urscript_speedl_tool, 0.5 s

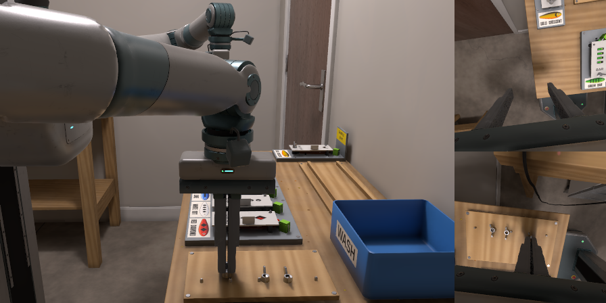R 1 328 530, 0 100 0, -100 0 0, 2. L -21 215 1232, 0 100 0, 5 0 -100, 80. Base. Camera 350, 0 28 96, 100 0 0

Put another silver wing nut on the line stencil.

speedl(in_tool([-0.034, 0.003, -0.075, 0.00, 0.00, -0.05]), a=5) # right
rq_move(255) # right
speedl(in_tool([0.000, 0.000, 0.000, 0.00, 0.00, 0.00]), a=5) # left
rq_move(95) # left
set_base([0.000, 0.000, 0.000])
